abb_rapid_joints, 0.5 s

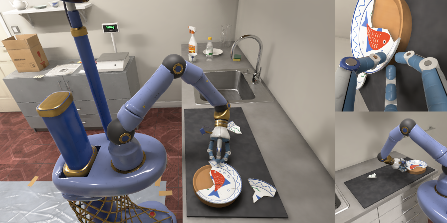R joints -32 45 -12 100 -36 72 -34, 463 -3 51, -15 -78 -61, 14 60 -79, 17, tips 0 -18 146, 14 8 146, -13 7 146. Torso joints 579. Base. Camera 325 -633 767, -9 81 -57, 100 5 -7
MoveAbsJ [-32.4,44.8,-11.8,99.8,-35.5,72.4,-33.9], vmax, fine, tool0;
g_MoveTo 16.6;
Set_thumb [0.0,-17.7,146.2];
Set_index [14.0,7.6,146.0];
Set_middle [-13.4,7.3,146.0];
Set_torso [579.4];
Set_base [0.0,0.0,0.0];

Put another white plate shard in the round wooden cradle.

MoveAbsJ [-32.3,43.1,-11.5,97.1,-34.8,76.1,-36.3], vmax, fine, tool0;
g_MoveTo 26.2;
Set_thumb [0.0,-21.2,146.7];
Set_index [17.9,10.6,146.5];
Set_middle [-17.4,10.3,146.5];
